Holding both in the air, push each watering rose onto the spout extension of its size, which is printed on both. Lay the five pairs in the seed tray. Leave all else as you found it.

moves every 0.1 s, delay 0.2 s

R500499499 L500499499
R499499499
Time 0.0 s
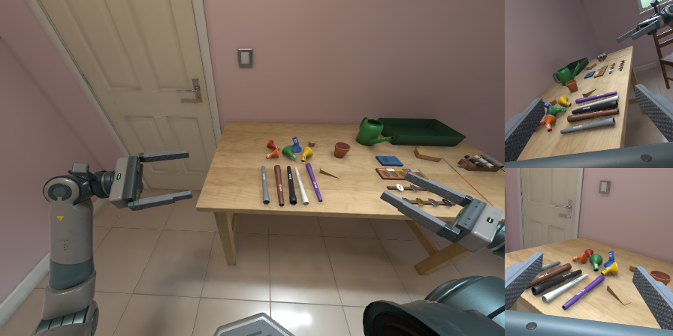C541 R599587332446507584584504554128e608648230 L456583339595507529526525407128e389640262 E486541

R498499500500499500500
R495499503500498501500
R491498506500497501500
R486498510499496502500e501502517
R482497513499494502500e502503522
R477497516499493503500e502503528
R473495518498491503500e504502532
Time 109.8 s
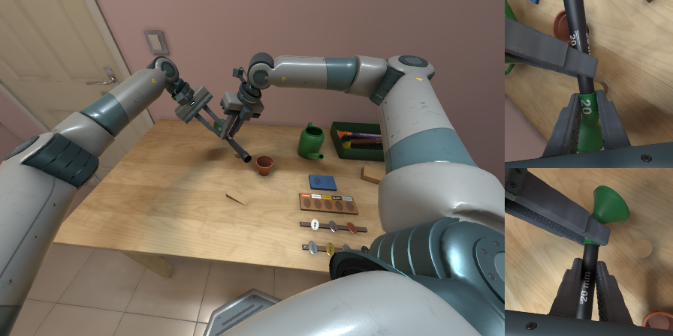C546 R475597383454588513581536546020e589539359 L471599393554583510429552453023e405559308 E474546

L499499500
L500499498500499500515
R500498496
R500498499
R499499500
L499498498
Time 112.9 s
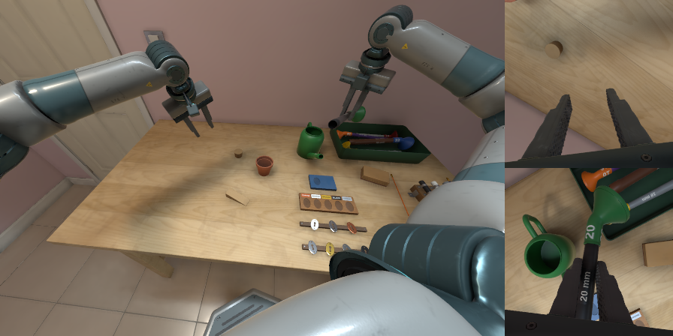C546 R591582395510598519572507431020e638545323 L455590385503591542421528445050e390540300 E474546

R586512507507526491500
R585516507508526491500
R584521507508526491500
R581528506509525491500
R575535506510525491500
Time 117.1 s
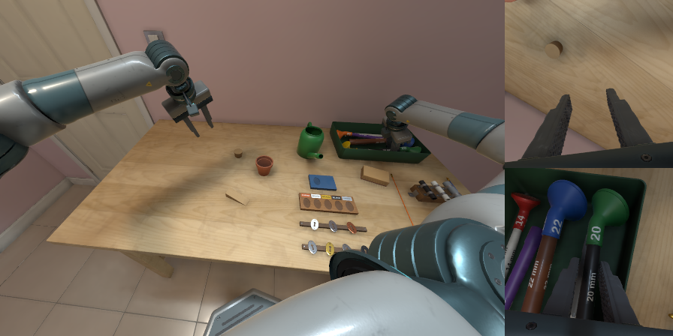C546 R662628403549585519502521402028e647558307 L455590385503591542421528445050e390540300 E474546

R472455480502498504500e506507484
R465453471503497506509e509511478
R459457460504496507500e511515471
R456464451504496508520e511519467
R454470445504495509500e511521463
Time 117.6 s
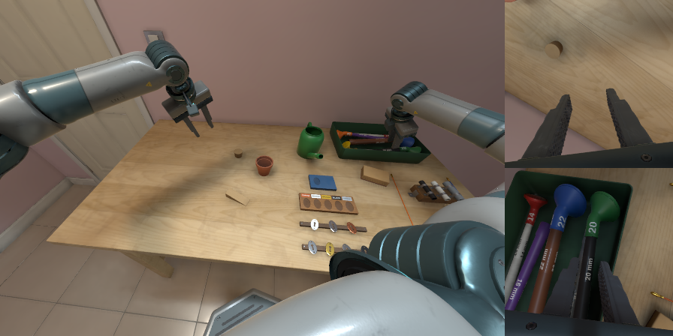C546 R654615398545586522503523403036e650560302 L455590385503591542421528445050e390540300 E474546

R453475441504495510518
R454478440504495510500e509513461
R456480442504496510506e509503461 Le501504501
R463483451503497508500e508494467
R472487462502497506500e505490476
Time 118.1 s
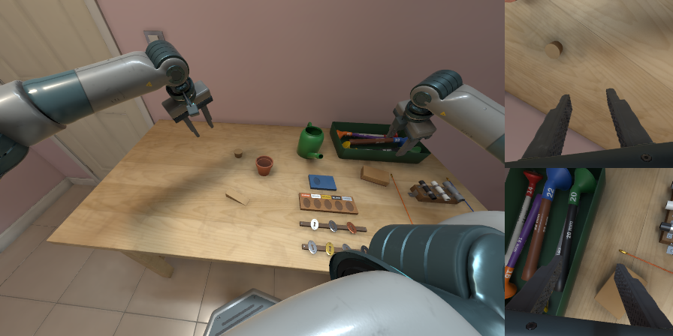C546 R636603378533589531507530405074e654568287 L455590385503591542421528445050e390540300 E474546

R482492477e503491487
L500499499
hold
hold
hold
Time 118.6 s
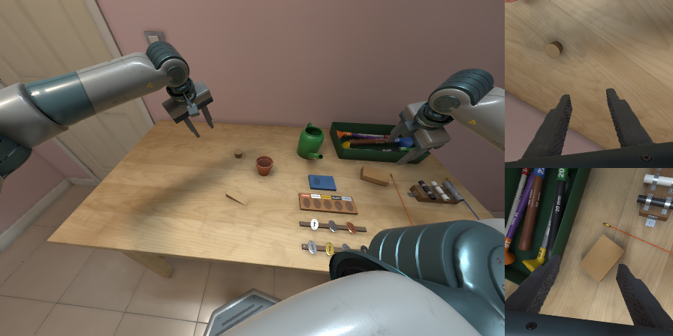C546 R625599365525590535508534406080e657566277 L455590386503591542421528445050e390541301 E474546

hold
hold
hold
hold
hold
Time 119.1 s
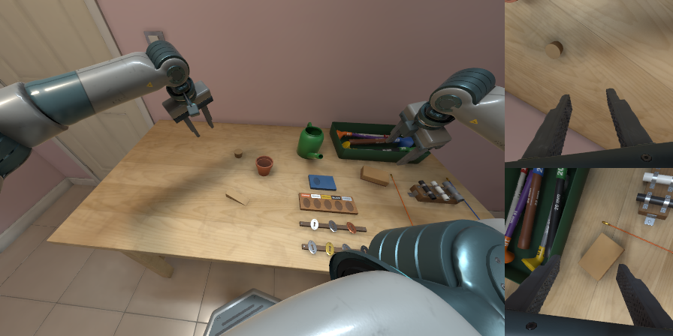C546 R625599364525590535508534406080e657566277 L455590386503591542421528445050e390541301 E474546

hold
hold
hold
hold
hold
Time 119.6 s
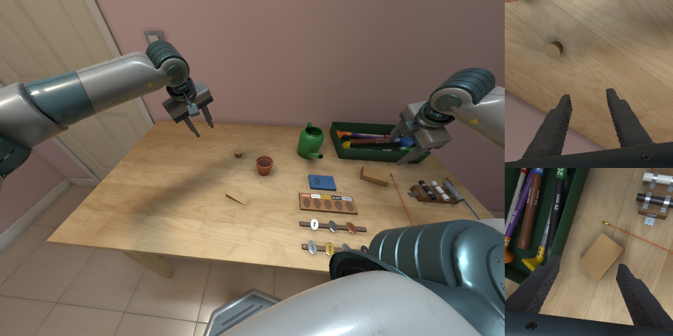C546 R625599364525591535508534406080e657565277 L455590386503591542421528445050e390541301 E474546

done
